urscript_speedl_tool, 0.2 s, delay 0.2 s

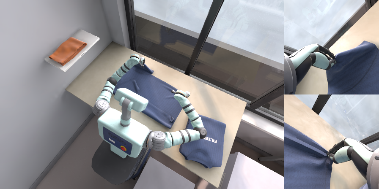R 332 1119 540, 5 100 3, 83 -6 55, 0, tips 13 43 100, 18 44 104, 3 45 104. L -34 1088 886, 2 100 3, -47 4 -88, 0, tips 15 -39 101, 19 -51 104, 3 -46 103. Base. Camera 1151, -3 89 46, 100 3 0

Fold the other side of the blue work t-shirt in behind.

speedl(in_tool([-0.003, -0.011, -0.016, -0.04, 0.02, -0.02]), a=5) # right
rq_move(255) # right
set_thumb([0.000, 0.000, 0.000]) # right
set_index([0.001, -0.006, -0.002]) # right
set_middle([0.002, -0.005, -0.001]) # right
speedl(in_tool([-0.004, 0.076, -0.076, -0.02, 0.00, 0.07]), a=5) # left
rq_move(255) # left
set_thumb([0.000, 0.000, 0.000]) # left
set_index([0.000, 0.000, 0.000]) # left
set_middle([0.000, 0.000, 0.000]) # left
set_base([0.000, 0.000, 0.00])
